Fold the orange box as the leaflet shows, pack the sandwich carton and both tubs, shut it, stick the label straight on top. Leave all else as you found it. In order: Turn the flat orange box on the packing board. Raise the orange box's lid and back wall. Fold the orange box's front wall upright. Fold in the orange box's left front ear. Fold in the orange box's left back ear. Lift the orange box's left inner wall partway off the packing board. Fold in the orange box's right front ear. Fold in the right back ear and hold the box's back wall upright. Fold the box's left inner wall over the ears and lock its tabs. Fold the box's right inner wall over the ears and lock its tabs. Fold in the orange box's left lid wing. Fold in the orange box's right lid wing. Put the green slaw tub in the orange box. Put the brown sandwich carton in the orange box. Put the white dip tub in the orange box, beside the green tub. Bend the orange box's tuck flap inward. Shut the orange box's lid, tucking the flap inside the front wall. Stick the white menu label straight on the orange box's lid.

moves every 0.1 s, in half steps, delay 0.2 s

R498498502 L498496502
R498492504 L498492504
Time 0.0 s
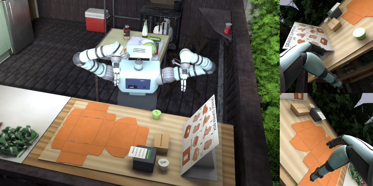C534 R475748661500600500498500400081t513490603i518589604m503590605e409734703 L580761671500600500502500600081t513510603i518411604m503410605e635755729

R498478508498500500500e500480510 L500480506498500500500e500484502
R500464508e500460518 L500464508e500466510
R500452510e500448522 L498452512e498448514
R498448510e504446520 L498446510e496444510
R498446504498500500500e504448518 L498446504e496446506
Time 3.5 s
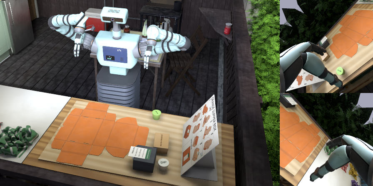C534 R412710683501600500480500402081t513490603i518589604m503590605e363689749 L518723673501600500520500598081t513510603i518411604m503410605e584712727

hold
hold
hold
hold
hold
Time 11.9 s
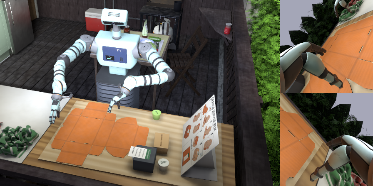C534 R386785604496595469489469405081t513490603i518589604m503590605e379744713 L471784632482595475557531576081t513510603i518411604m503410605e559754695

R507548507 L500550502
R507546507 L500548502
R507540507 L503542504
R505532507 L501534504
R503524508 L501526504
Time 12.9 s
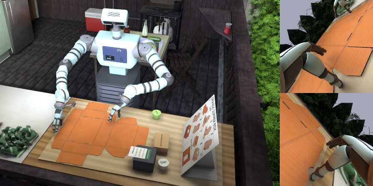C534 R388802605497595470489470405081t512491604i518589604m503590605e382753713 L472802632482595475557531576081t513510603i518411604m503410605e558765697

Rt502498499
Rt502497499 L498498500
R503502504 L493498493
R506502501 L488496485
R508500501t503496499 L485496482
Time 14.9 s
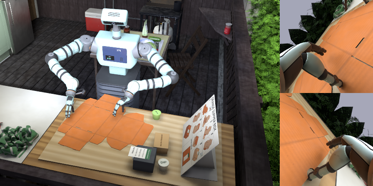C534 R401802644498595469494469405081t517488602i518589604m503590605e352750732 L479801646483595475555531578081t514509603i518411604m503410605e568764703

R530500573502496498500t499499499 L521500493500496502500t501500500
R532500570502494500500t500499499 L518500485
R535498566500494500500t498500499 L515500478498496500500
R536498560500494500500t501500500 L510500472498496500500t498499500
R535498554500492500500e498504502 L506500469498496500500
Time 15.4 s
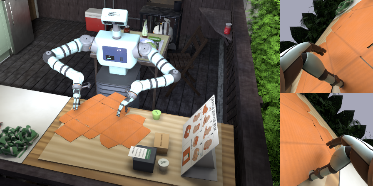C534 R409802661500595469498469405081t515489602i518589604m503590605e348751737 L484801644483595475553530579081t515511603i518411604m503410605e571762705

R537498550502492500500t501500500e502502498 L503500465498496500500t498498500
R538498545502494500500e507508493 L499500462t498498500
R540498541500494500500t497501500e513512488 L494500458498496500500
R542498539500492500500t500500501 L490500459t498498500
R543498535500492500500t500499500 L486500457498496500500t499497500
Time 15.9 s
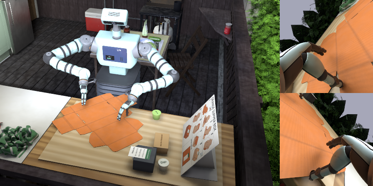C534 R419802675502595469504469405081t515490602i518589604m503590605e348753738 L485801634484595474551530581081t513510603i518411604m503410605e568762703

R544498528500494500500 L482500454498496500500t500496501
R543498522500494500500t501500501 L477500453498496500500t500496501
R545498518500492500500t500500501 L474500453498496500500
R545498516500492500500 L470498456t500498501
R544496514500492500500t498500500e531506474 L468496456498496500500
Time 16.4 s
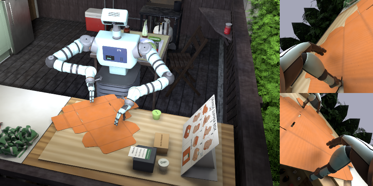C534 R431802682504595469511469406081t515489603i518589604m503590605e353758733 L480802622485595474548530583081t512508603i518411604m503410605e559763697

R546496510500494500500 L466496456t501499500
R545498504502494500500 L462496459496496501500t501498500
R544498500500492500500 L458496459496496501500t502497500
R544496496500492498500 L456496461498496500500t502496501
R542496494500494498500 L455496466498496500500t502498500
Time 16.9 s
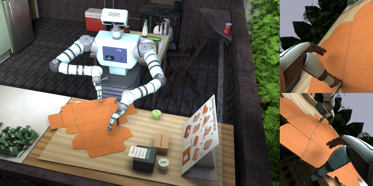C534 R444802684505595470517469406081t513489603i518589604m503590605e362761726 L471802609486595473545530584081t512508603i518411604m503410605e544763690

R534498495500494500500e526498482 L464496473498496500500t501499500
R524496497e517494488 L476496483
R512494500e507494493 L489494491
R505490505e500496498 L503488496
R501472508e497488496 L511470494t500501501
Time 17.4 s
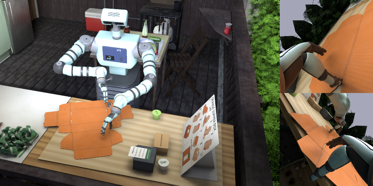C534 R453802683507595470522469407081t513489603i518589604m503590605e369762721 L462802601486595473543530585081t513507603i518411604m503410605e528762687

R501456508e497476494 L513454494t499503501
R501468506 L508468499t499504500
R501486504 L502484502
hold
hold
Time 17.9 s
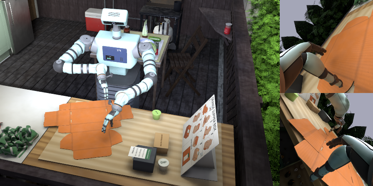C534 R453795684507595470522469407081t513489603i518589604m503590605e370758720 L464795599486595472543531585081t513510603i518411604m503410605e529758686

L501498504
hold
R501496504
R501494504
hold
hold
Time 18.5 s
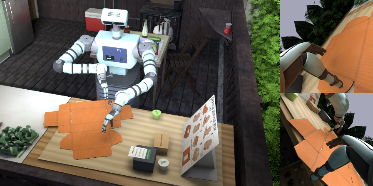C534 R453795684507595470522469407081t513489603i518589604m503590605e370758720 L464795599486595472543531585081t513510603i518411604m503410605e529758686

hold
R460496485 L507498505
R421494466 L513498506
R406492460 L513498506
R406492460500502500500e433466553 L515500506
R408492462e442466552 L517500506
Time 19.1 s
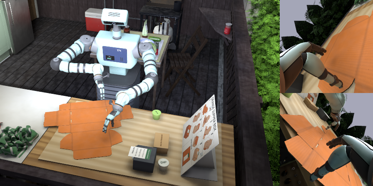C534 R445795680507595470522469407081t513489603i518589604m503590605e362755724 L465795599486595472543531585081t513510603i518411604m503410605e531758687

R410492462500502500500e450470551 L517500506
R408492460e458474550 L517502506
R408492460500502500500e466476545 L515502504
R408494460498504500500e473476538 L511506505
R408494460 L509510505e502500500
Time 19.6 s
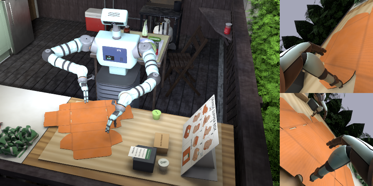C534 R416793667507595470520470407081t513489603i518589604m503590605e344745742 L470796600486595472543531585081t513510603i518411604m503410605e535759687

R410492460500502500500 L504508503
R410492462 L503506504
R410492462500502500500 L503508504
R410494462 L501506504
R421514466500502500500 L501506504
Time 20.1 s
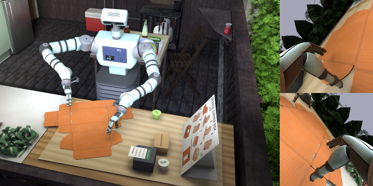C534 R393792657506595470519469407081t513489603i518589604m503590605e340740748 L471799600486595472543531585081t513510603i518411604m503410605e536760688

R436534472 L502504502
R464546485498502500500 L502502502
R490546497 L501502504
R500528502
hold
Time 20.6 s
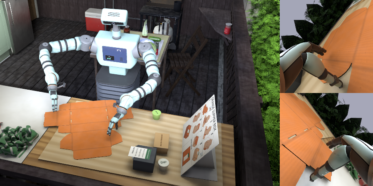C534 R374799648507595470517469407081t513489603i518589604m503590605e340741748 L471801600486595472543531585081t513510603i518411604m503410605e536761688

hold
hold
hold
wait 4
R508496503 L493496505
R512498502 L483496506
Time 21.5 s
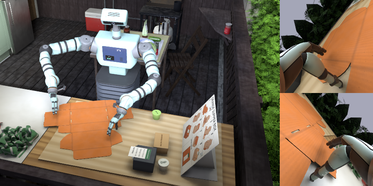C534 R374803648506595469517469407081t513489603i518589604m503590605e340744748 L471802600486595472543531585081t513510603i518411604m503410605e536761688

R512498502 L479496507
R512496500 L479496509
R514496500 L477496509
R514496502 L479496509
R513496508 L489496506
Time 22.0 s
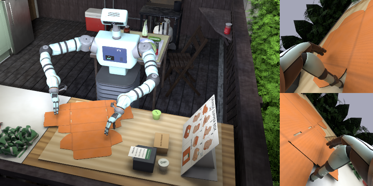C534 R376803648506595469517469407081t513489603i518589604m503590605e341745747 L467802601486595472543531585081t513510603i518411604m503410605e533761688

R512496517 L498496502
R518496528 L502498500t502501500
R523498535t502501501 L502498498
R525498537 L500498498
R525498537 L500498498
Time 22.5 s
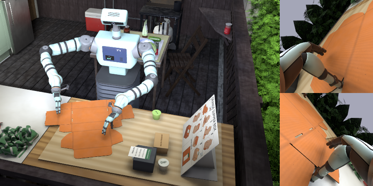C534 R380803651506595469517469407081t512489603i518589604m503590605e340746749 L464802601486595472543531585081t512511603i518411604m503410605e531761687

R525498537 L500496498t502499500
R527496537t502501501e495500511 L500496498
R529496536e497496506 L498498500
R527498537e497504508 L498498500
R527498537 L498498500t502499500
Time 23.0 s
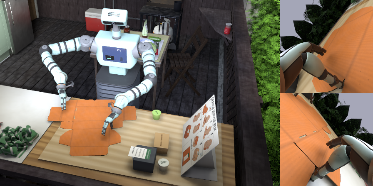C534 R387802662506595469517468407081t513489603i518589604m503590605e337747755 L463802600486595473543531585081t513511603i518411604m503410605e529761687

R529496534 L498496500
R529498534 L498498502
R531498534 L496498503t502499500
R531498536t500499500 L496498503t502498501
R529498534t499499500 L498496502t501498501
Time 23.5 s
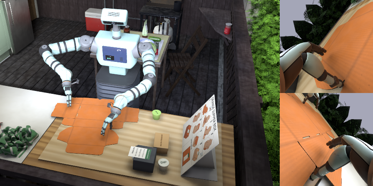C534 R394803671506595469517469407081t514490604i518589604m503590605e336749758 L462802600486595473543531585081t514510603i518411604m503410605e527761687

R524496525 L498496502t500497501
R517496518 Lt500497501
R508496511 L504496499t500498500
R499490506 L510490497
R497466504 L513466494t499499499
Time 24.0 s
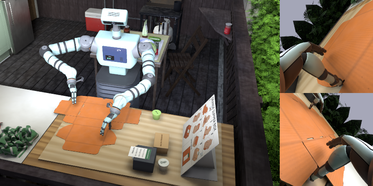C534 R400803678506595469517469407081t513490603i518589604m503590605e336751759 L461801600486595472543531585081t514508604i518411604m503410605e526761687

R497446504 L514446496t499503500
R499460504 L510458499t499504500
R501484504 Lt499503500
hold
hold
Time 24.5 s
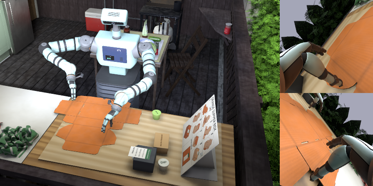C534 R399795679506595469517469407081t513490603i518589604m503590605e335745760 L463794598486595472543531585081t513509604i518411604m503410605e528757686

hold
hold
L503496506
L503496506
hold
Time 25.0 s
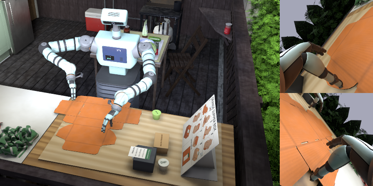C534 R399795679506595469517469407081t513490603i518589604m503590605e335745760 L463794598486595472543531585081t513510603i518411604m503410605e528757686

hold
B502504501
L503496504 B507515504
B513528508
B517536510
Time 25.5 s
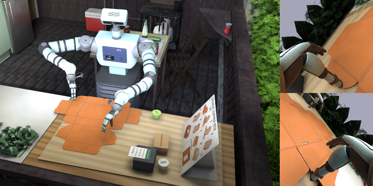C534 R400795678507595469517469407081t513490603i518589604m503590605e336745759 L464793598487595472543531585081t513510603i518411604m503410605e529757686

B516535510
B512526507
hold
hold
hold
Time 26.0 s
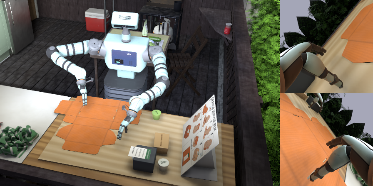C534 R421795664506595470521470407081t513490603i518589604m503590605e352745745 L488795585486595473540531586081t513510603i518411604m503410605e548757677

hold
hold
hold
hold
hold
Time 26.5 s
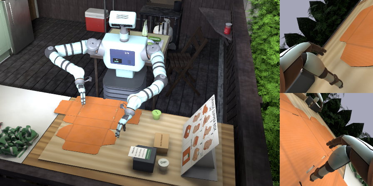C534 R418795665507595470520469407081t513490603i518589604m503590605e352745744 L485794587487595472540531586081t513510603i518411604m503410605e547757677

hold
hold
R462486498500510484500 L463508536508504499500t500497501i500503501m500503500
R425476494503518468500 L429520570516508496500t500495501i500505501m500505500
R411472495502522462500 L416518587518508494500m500505500
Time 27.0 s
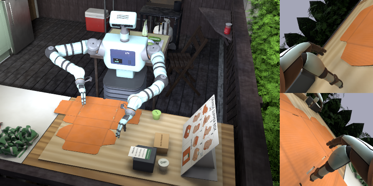C534 R415794665511595470516468407081t513490603i518589604m503590605e350744748 L482795590487596474542529586081t513510604i518412604m503411605e546758677

R409470495502522462500 L415514593518508494500t500494500i500505500m500505500
R409472495502522462500 L421510596516506494500t500495500i500505500m500505500
R411472493502522464500 L427508598514506495500t500495500i500505500m500505500
R418474488504522463500 L432504599512506495500t499495500i500505500m500505500e470498499
R426472481504522461500 L434498601512506495500t499495500i500505500m500505500
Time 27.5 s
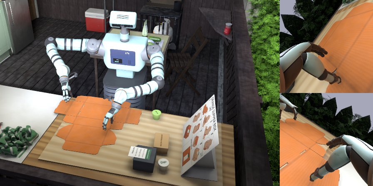C534 R393787663536588468488470405081t513490603i518589604m503590605e348735762 L461799613491599488548515587070t513502604i518420605m504419605e541760677

R440472466502522462500 L438492605510506495500t500495500i500505500m500505500
R455472448500522464500 L441486609506504495500t500495500i500505500m500505500
R469474433502522464500e505510449 L447484610t500495500i500505500m500505500e476500504
R481476428503522466500e506520443 L451478611t500495500i500505500m500505500e462494504
R493484454502514480500e504518461 L455472613498500504500t500496500i500505500m500505500e460492504
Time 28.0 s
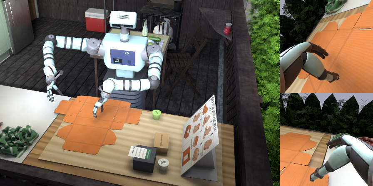C534 R376780653558571460460482410081t513490603i518589604m503590605e348730762 L444798642495600495552507585055t513494604i518428605m504426605e533760678

R501494486e501510486 L459466615495498509500t500496500i500505500m500505500
Re501504494 L468456616493496513500t500496500i500505500m500505500e476494502
L475448615492494517500t500496500i500505500m500505500
R504496504500500500500 L487442610488490523500t500496500i500505500m500505500
L496436599489488527500t500496500i500505500m500505500
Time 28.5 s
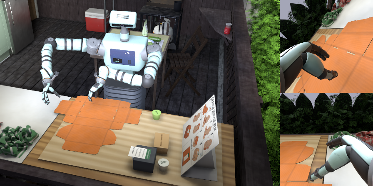C534 R374778645563564456451489414081t513490603i518589604m503590605e349733755 L432790672487599490549515586041t513488604i518435605m504434605e523758679

R504498502 L500458560494492519500t500496500i500505500m500505500
L502484522t500496500i500505500m500505500
L502496504500500502500t500496500i500505500m500505500
Lt500496500i500505500m500505500
R504496502 Lt500495500i500505500m500505500
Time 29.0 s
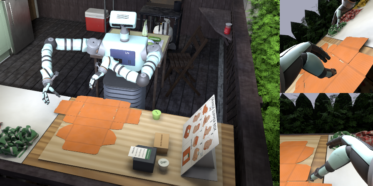C534 R374778645563564456451490414081t513490603i518589604m503590605e349733755 L430780688473595483540528587026t513482605i518444605m504443605e516757680

Lt500495500i500506500m500505500
Lt500495500i500506500m500505500
L504496502t500495500i500506500m500505500
R506496501 Lt500495500i500506500m500505500
L504498500t500495500i500506500m500505500
